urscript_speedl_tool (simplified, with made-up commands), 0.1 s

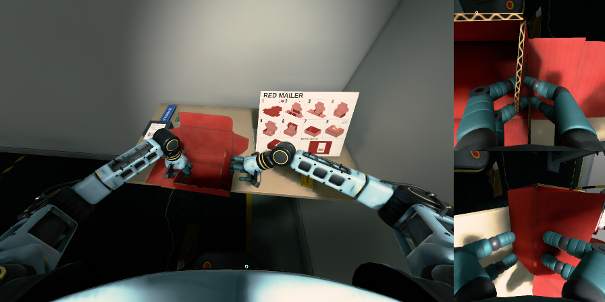R 31 547 313, -68 73 10, -72 -68 10, 35, tips 18 -26 110, 19 25 109, -19 25 109, -19 -25 110. L -205 606 348, 1 100 0, -99 1 17, 0, tips 18 -3 125, 19 -16 125, -19 -7 125, -19 8 125. Base. Head 0 52. Camera 618, 0 79 62, 100 0 0

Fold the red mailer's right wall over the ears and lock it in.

right: speedl(in_tool([0.004, 0.004, 0.040, 0.59, 0.02, 0.01]), a=5)
right: rq_move(175)
right: set_thumb([0.000, 0.000, 0.000])
right: set_index([0.000, 0.000, 0.000])
right: set_middle([0.000, 0.000, 0.000])
right: set_ring([0.000, 0.000, 0.000])
left: speedl(in_tool([0.000, 0.000, 0.000, 0.00, 0.00, 0.00]), a=5)
left: rq_move(255)
left: set_thumb([0.000, 0.000, 0.000])
left: set_index([0.000, 0.000, 0.000])
left: set_middle([0.000, 0.000, 0.000])
left: set_ring([0.000, 0.000, 0.000])
set_base([0.000, 0.000, 0.00])
set_head([0.00, 0.00])
